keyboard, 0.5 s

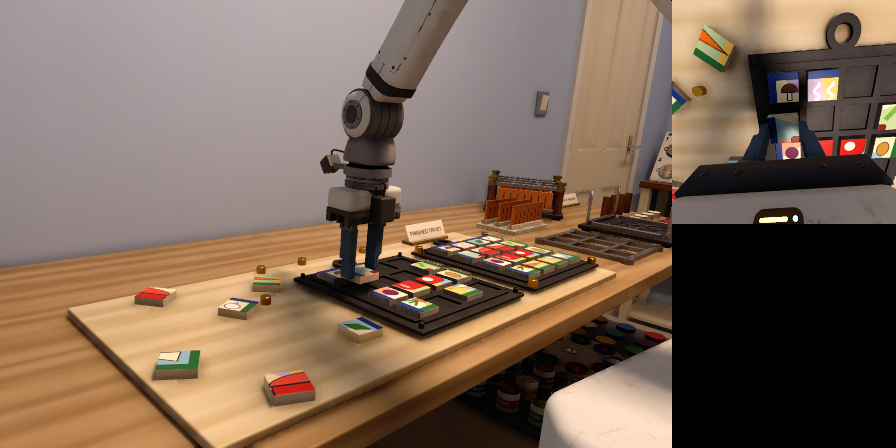R 49 231 765, -1 100 1, 72 0 70, 41. Base. Camera 292, 1 21 98, 100 -6 0

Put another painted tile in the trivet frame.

> d1 f16 x9
